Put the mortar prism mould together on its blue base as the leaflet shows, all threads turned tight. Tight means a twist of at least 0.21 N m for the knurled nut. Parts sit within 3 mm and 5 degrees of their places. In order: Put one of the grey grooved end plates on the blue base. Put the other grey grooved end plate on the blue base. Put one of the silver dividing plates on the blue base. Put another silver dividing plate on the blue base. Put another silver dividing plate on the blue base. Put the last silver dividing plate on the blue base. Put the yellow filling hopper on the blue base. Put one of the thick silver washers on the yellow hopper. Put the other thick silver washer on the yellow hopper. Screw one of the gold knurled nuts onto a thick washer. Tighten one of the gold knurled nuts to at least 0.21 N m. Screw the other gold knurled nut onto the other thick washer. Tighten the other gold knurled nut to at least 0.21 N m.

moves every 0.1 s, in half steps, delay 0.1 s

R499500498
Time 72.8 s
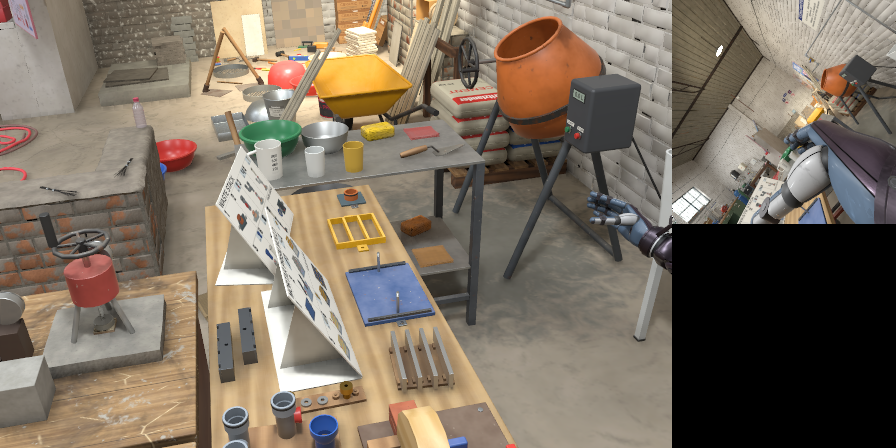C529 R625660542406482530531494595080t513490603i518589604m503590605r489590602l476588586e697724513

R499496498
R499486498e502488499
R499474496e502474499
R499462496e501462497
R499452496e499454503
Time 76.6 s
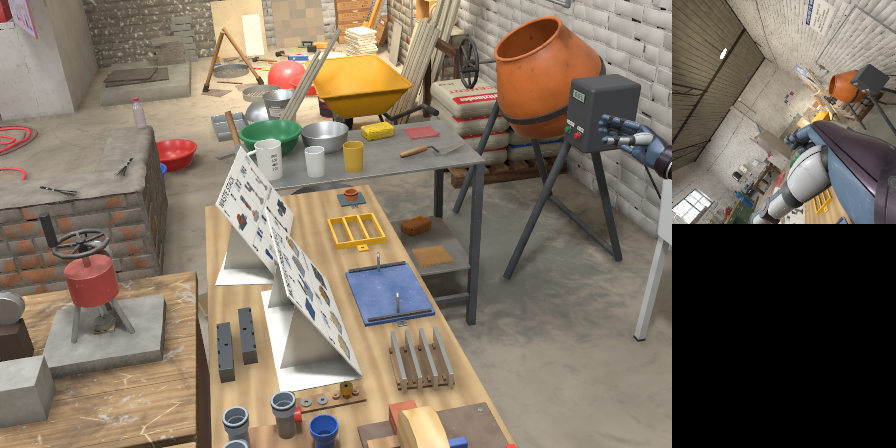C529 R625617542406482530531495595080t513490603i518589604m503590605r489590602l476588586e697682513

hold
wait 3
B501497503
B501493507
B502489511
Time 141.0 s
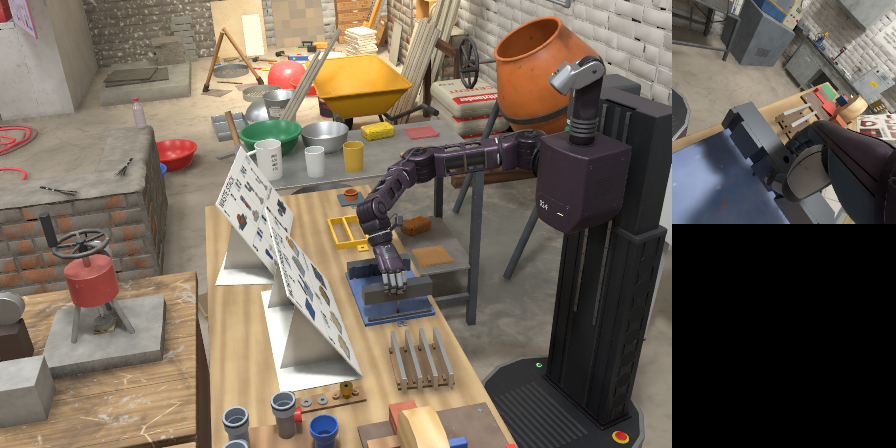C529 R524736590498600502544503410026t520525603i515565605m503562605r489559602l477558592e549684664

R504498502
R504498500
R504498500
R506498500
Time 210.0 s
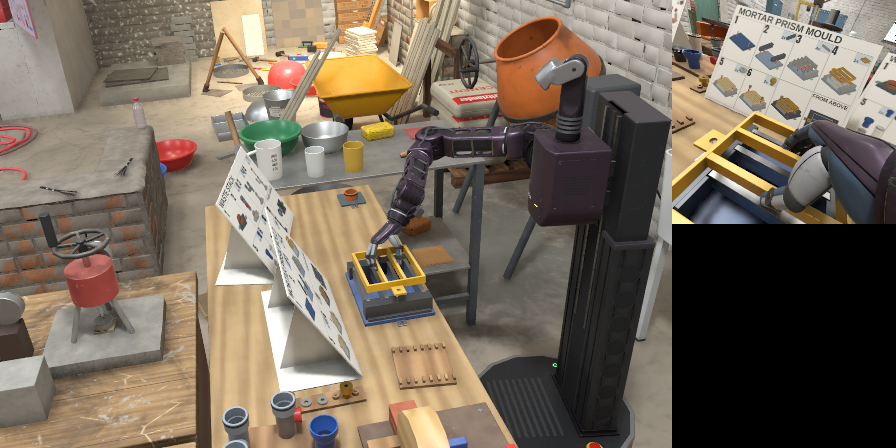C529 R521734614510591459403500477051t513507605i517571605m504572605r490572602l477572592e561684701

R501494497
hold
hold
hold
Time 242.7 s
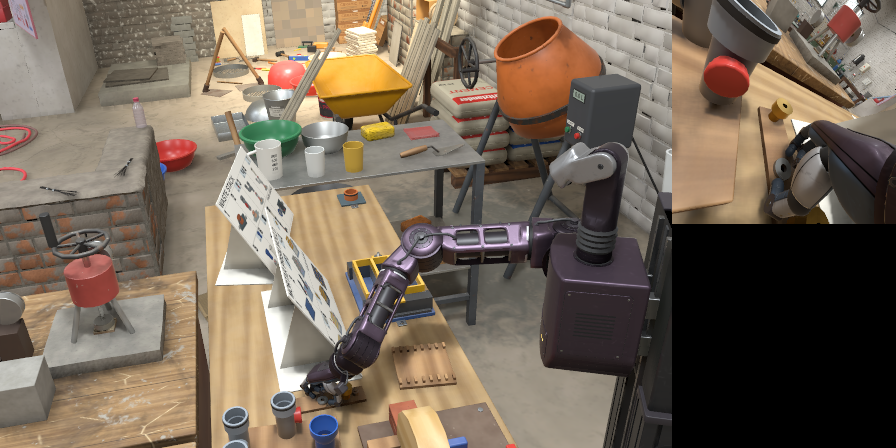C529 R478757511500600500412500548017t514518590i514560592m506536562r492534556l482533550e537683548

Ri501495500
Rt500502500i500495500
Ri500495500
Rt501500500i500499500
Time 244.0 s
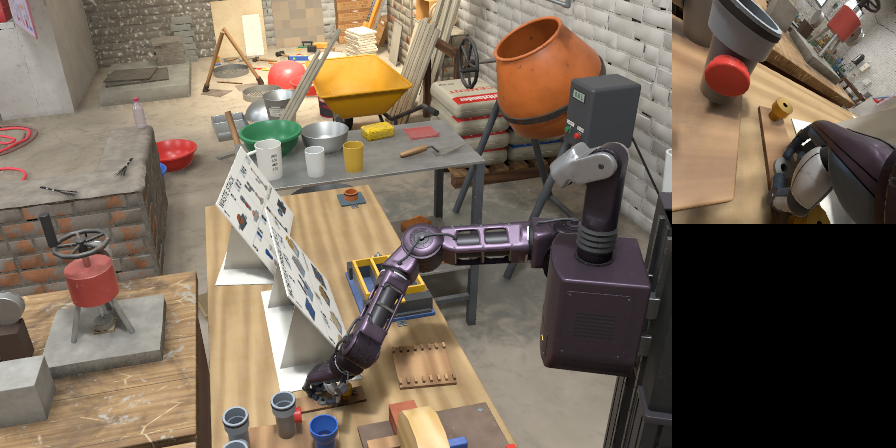C529 R478757511500600500412500548010t514523591i515554591m506536556r492534551l482533546e537683548

hold
R501500499
R501494499m500501499r500501498l500501499
R501490499
R501486499
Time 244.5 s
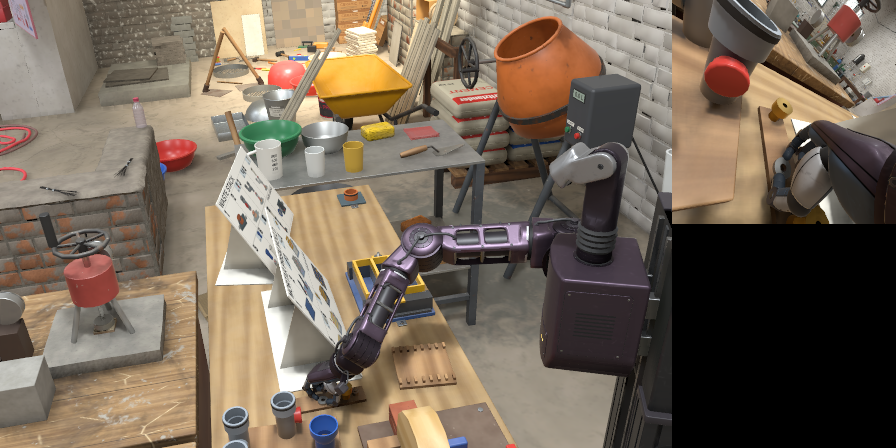C529 R478756511500600500412500548010t514523591i515554592m506537553r492534548l482534544e537682548

R501484499
hold
hold
hold
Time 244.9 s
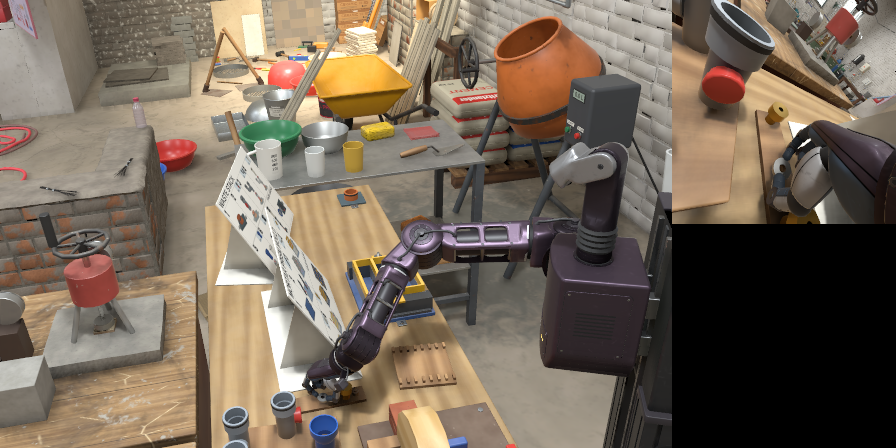C529 R478755511500600500412500548010t514523591i515554592m506537553r492535548l482534544e537681548

hold
R501498499
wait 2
R503480494
R508458488
R521438475e500450497
R537432469500496500500e501444501
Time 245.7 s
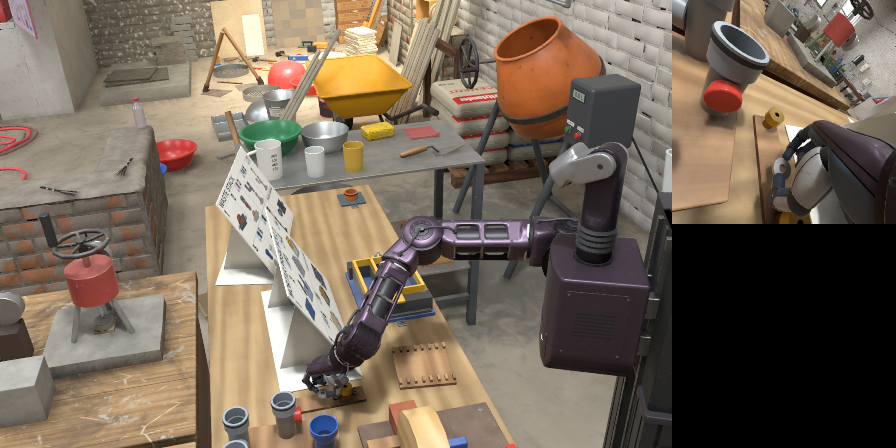C529 R479749510500600500412500548010t514523591i515554592m506537553r492535548l482534544e537679549

R560436485500488497500
R580448510499480496500
R594460533497474497500
R596470545497472497500e536444584
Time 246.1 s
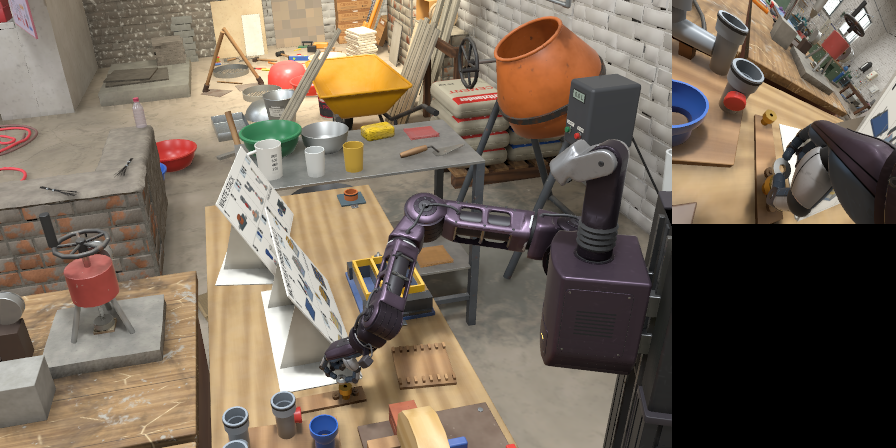C529 R494737510501600499407501537010t514523591i515554592m506537553r492535548l482534544e540665559

R596476553497470497500e545438581
R593478559497470497500e553448584
R584484570497470494500e564478602
R575486581497472494500
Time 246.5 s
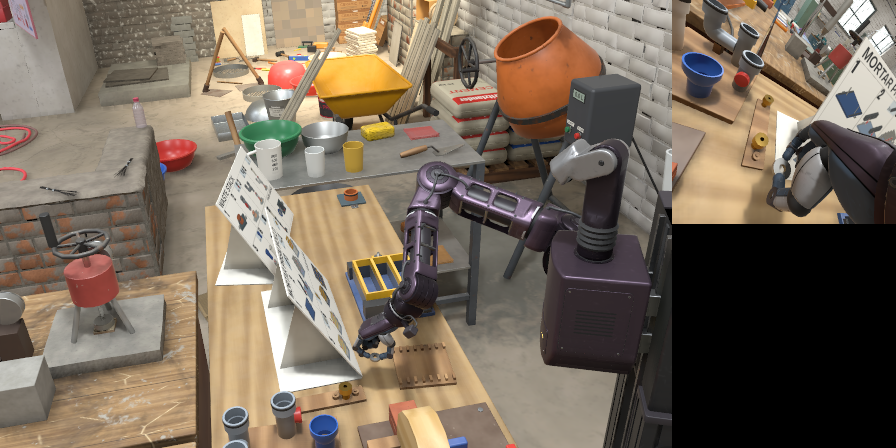C529 R510733520502600498402502520010t514523591i515554592m506537553r492535548l482534544e547657571

R560492592499474496500
R550494595497476497500
R537498599497480497500e614526599
R527498603499482499500e622548591
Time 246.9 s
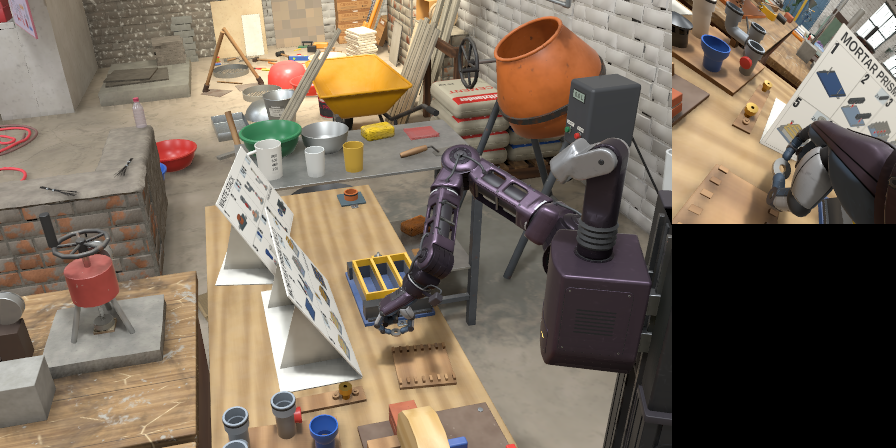C529 R522731541505600496400505501010t514523591i515554592m506537553r492535548l482534544e571658598

R520502607500482497500e622550576
R514504607500484497500e611542555
R511504607500484497500e602534539
R510506605499486499500e595534529
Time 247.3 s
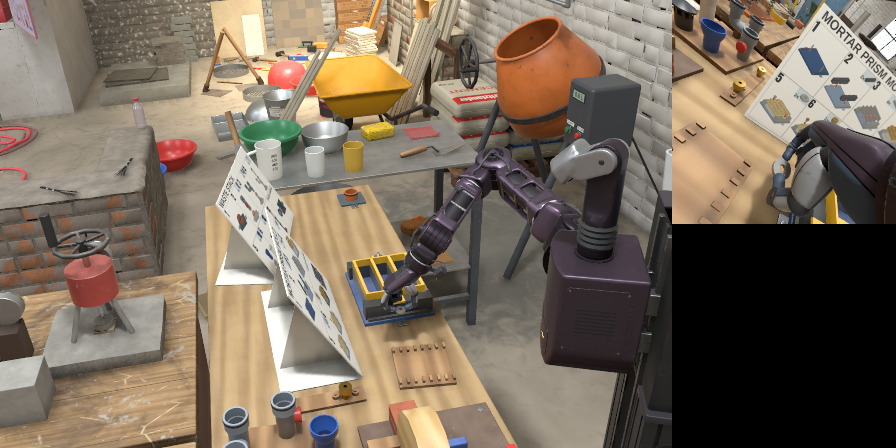C529 R525732560507600496401506491010t514523591i515554592m506537553r492535548l482534544e588665609

R509508598500486500500e577532519
R506512589500488500500
R500516574501492499500
R498518559501494499500
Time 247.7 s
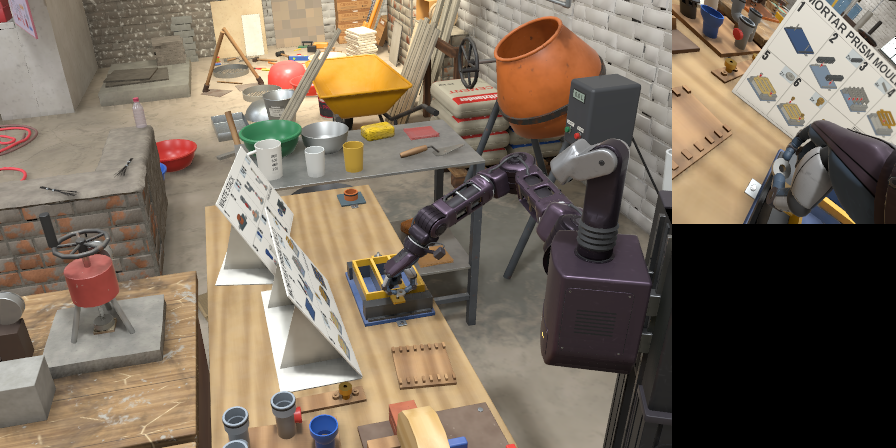C529 R527734580507600496402506482010t514523591i515554592m506537553r492535548l482534544e604671613

R496520542
R497518530
R498510515
hold
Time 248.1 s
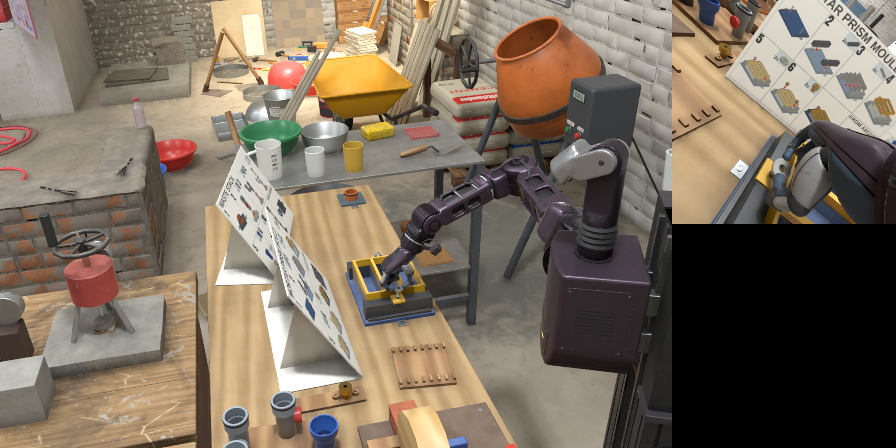C529 R526738589508600496402507480010t514523591i515554592m506537553r492535548l482534544e606673614

hold
R500500497
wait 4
R500500497497500497500
R499500496496500496500
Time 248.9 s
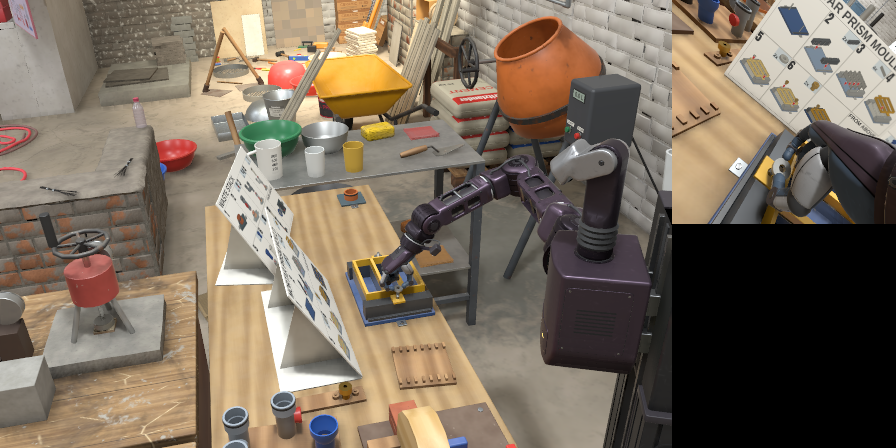C529 R526738589508600496402507480010t514523591i515554592m506537553r492535548l482534544e606673614

R497502497495500494500
R497502497496498493500
R497504497497500494500
R500506497
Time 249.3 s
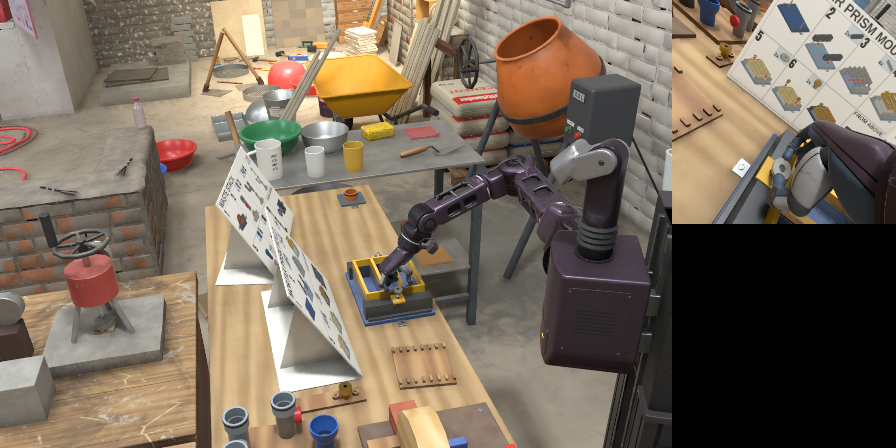C529 R526739588513599493403511480010t514523591i515554592m506537553r492535548l482534544e604673613

R501506499
R503506497
R501504499
R500506500
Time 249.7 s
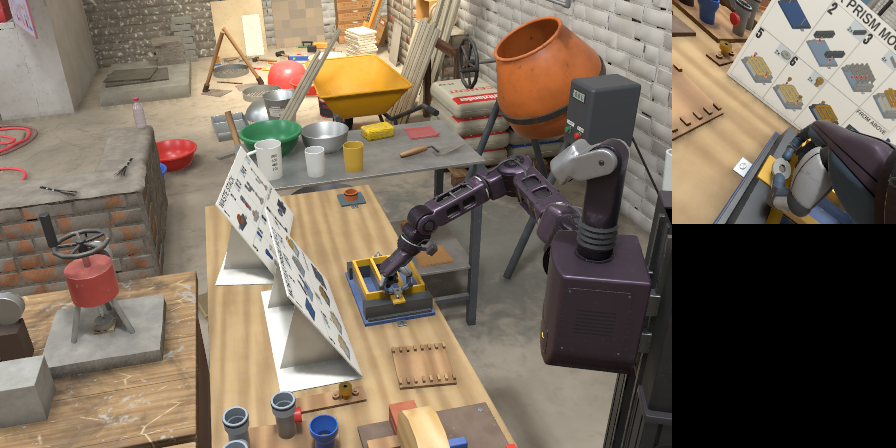C529 R526740588513599493403511480010t514523591i515554592m506537553r492535548l482534544e604673613

R500506500t500505497i500495499r500501499l500501499
R499508499
R500510497
R500510497
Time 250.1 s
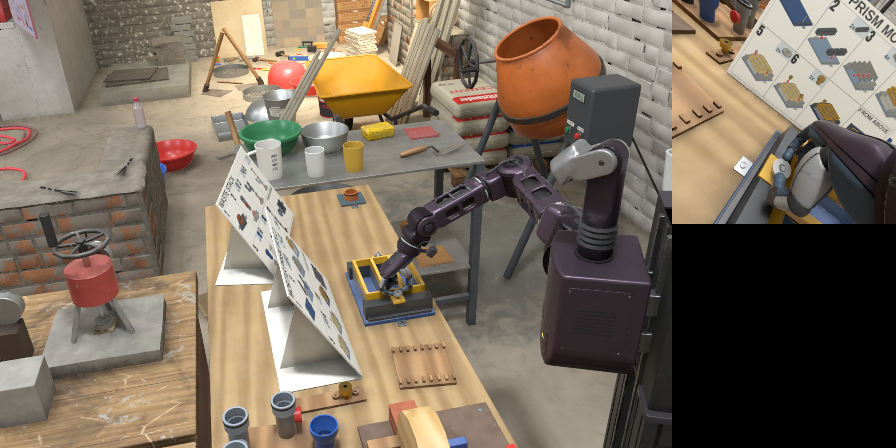C529 R526741588513599493403511480010t514523591i514554593m506537553r492535547l482535543e603674613

R500508497
R500506497
R501506499
R501504499i501494497r499501500
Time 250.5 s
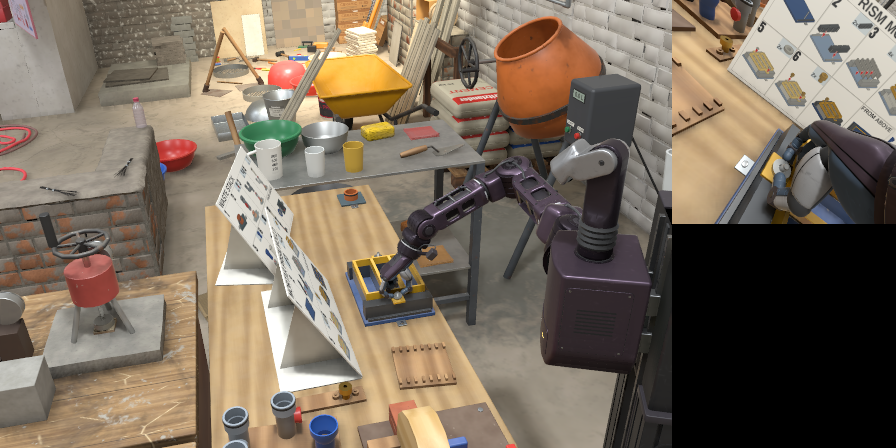C529 R526743588513599493403511480010t514523590i514554593m506537553r492535547l482535543e603674613

R500504500
R499506499
hold
hold
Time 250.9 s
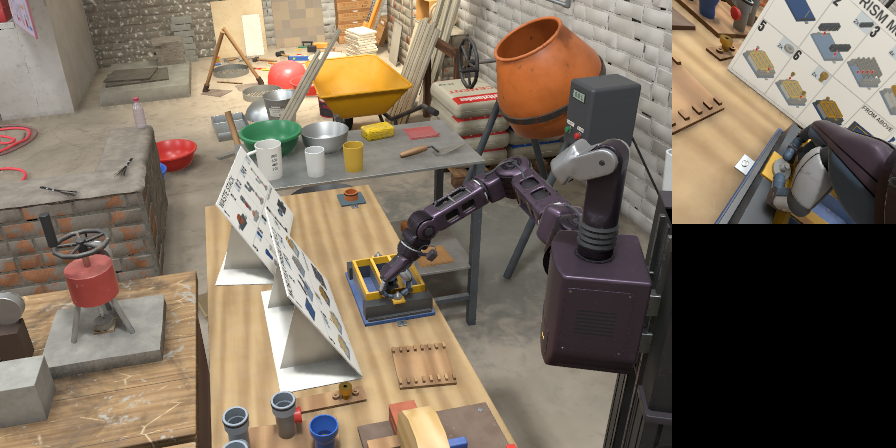C529 R526744588513599493403511480010t514523591i515554592m506537553r491536547l482535543e603674613

hold
R499500499
hold
hold
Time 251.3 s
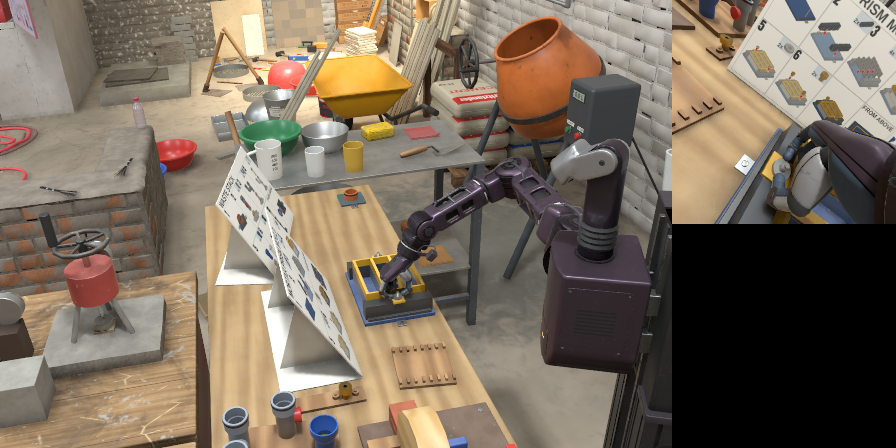C529 R526744589513599493403511480010t514523591i515554592m506537553r491536547l482535543e603674613

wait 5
Rt499504498
Rt500502499i501497499
Rt500499500i500501500
Rt500497500i500503500
Rt499495500i499505500
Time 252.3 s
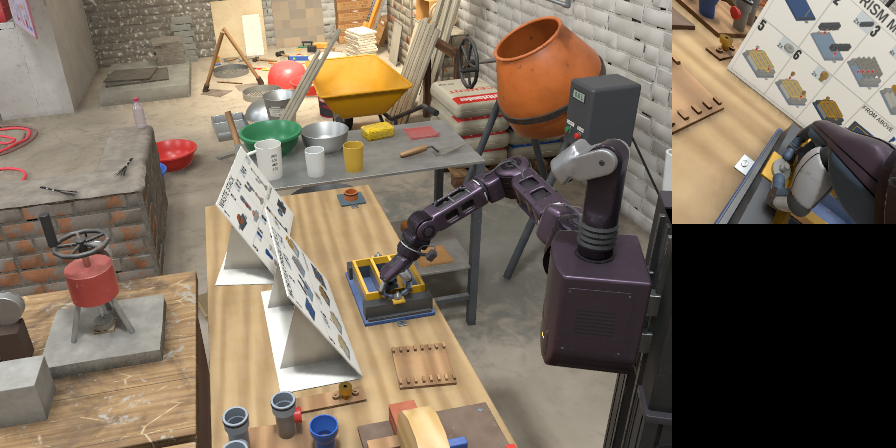C529 R525744589513599493403511480010t514522591i515554592m506537553r491536547l482535543e602674613

Rt499494500i499508500m500500502r500499502l500499502
Rm500498504r500498503l500499503
Rm500499507r500498505l501498503
Rm500500506l501499504
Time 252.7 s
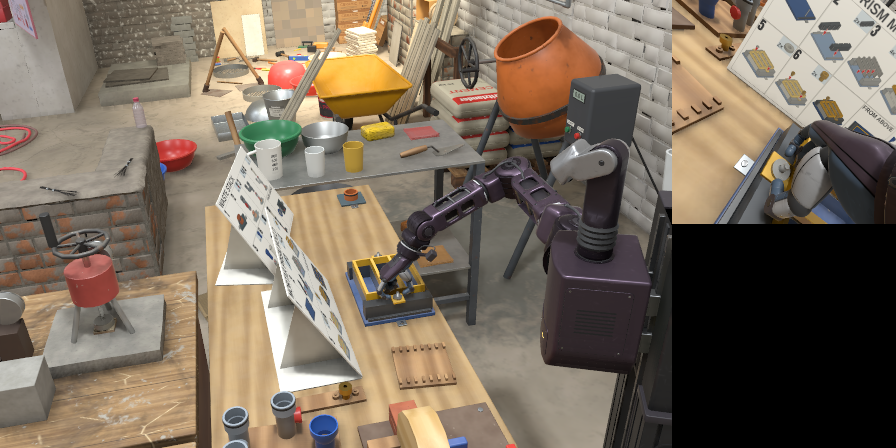C529 R525744589513599493403511480020t513516591i514562592m506536556r491534549l481534545e602674613

R501490499m499500506
R501478499m499501506r500500502l500500503
R503462492
R503450483500504503500m500501500r500500502
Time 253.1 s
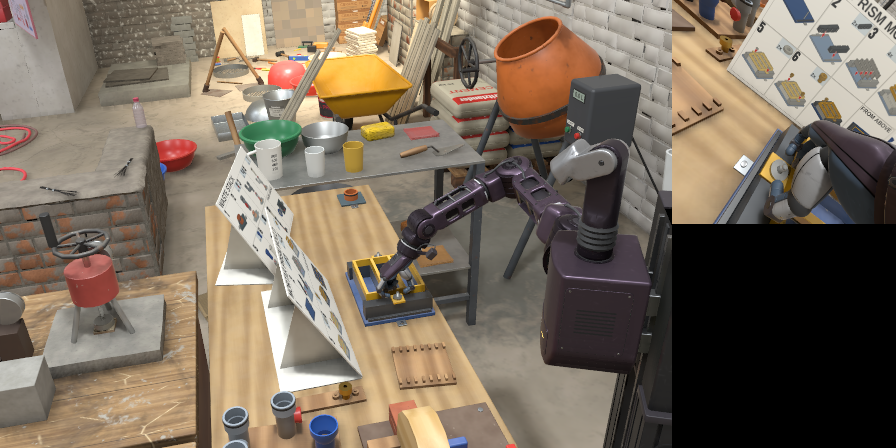C529 R526742589513599493403511480021t513516591i514563592m505536563r491534553l482533548e603674613

R505450476503508503500
R507460469503510503500m500500498r500500502
R505476473501508501500
R502488485
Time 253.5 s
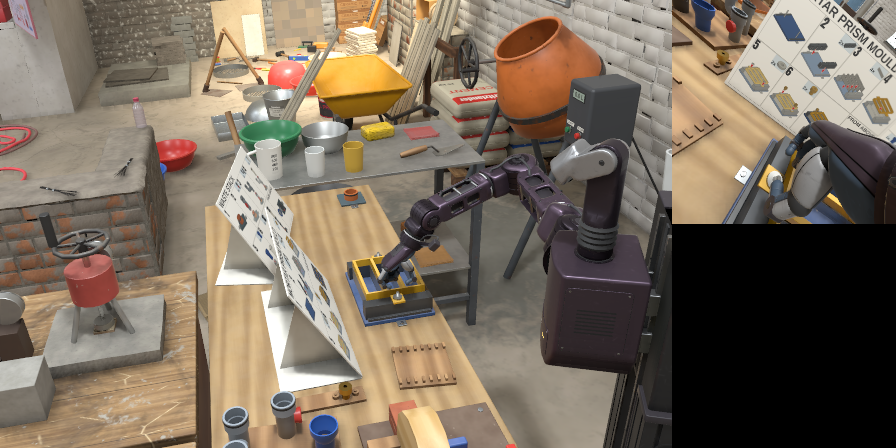C529 R526733585511599493402510484022t513515591i514563592m505537563r491534555l482533549e606672614

hold
R500500497500500500500
hold
hold
hold
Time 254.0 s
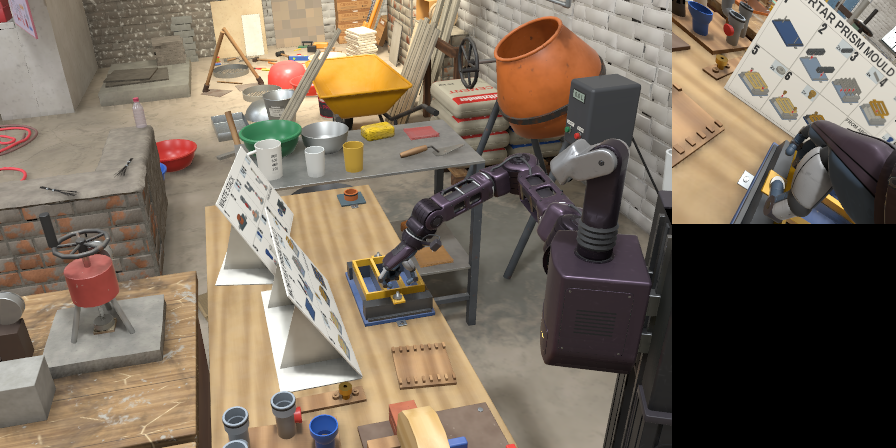C529 R527732583510599493401509486022t513515591i514563592m505537563r491534556l482533550e606672614

Rt501499503i500503505m500500504
Rt501492510i501512511m499504520
Rt501482513i502521512m499525537
Rt500478508i503520506m502545535
Rt499483502i504509502m504545521
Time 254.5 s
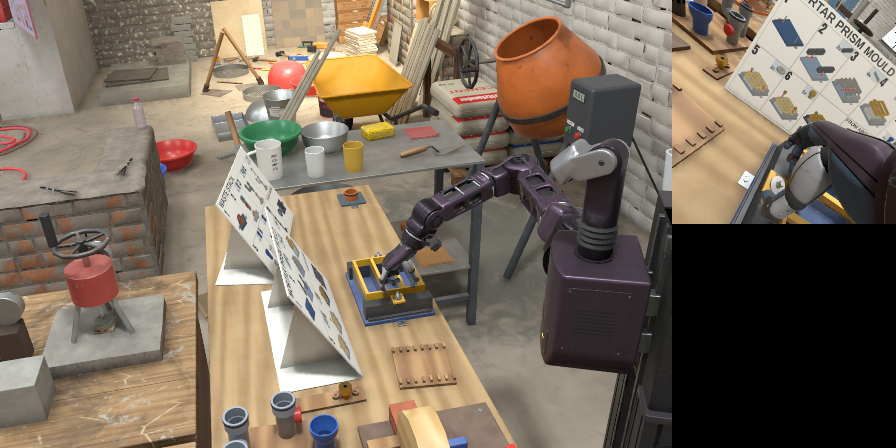C529 R527732583510599493401509486060t514499604i516586604m505558600r491534556l482533550e606672614

Rt498492499i502503500m500531505
Rt499496499i502501500m499514500
hold
Rt500499500i501500500
